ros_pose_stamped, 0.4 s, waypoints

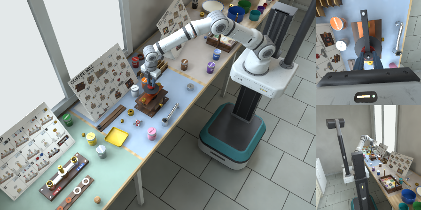R 588 -429 192, 1 0 -100, 0 100 0, 23. Base. Camera 1478 266 1410, -50 -37 -78, -59 81 0
pose: {position: {x: 0.5879, y: -0.4294, z: 0.1918}, orientation: {x: 0.001, y: 1.000, z: 0.001, w: 0.006}}
gripper: {position: 0.0230}
base: {forward: 0.0000, left: 0.0000, turn_left: 0.000}

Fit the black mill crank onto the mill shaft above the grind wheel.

pose: {position: {x: 0.5868, y: -0.4293, z: 0.1890}, orientation: {x: -0.003, y: 1.000, z: -0.002, w: 0.002}}
gripper: {position: 0.0002}
base: {forward: 0.0007, left: 0.0000, turn_left: 0.000}
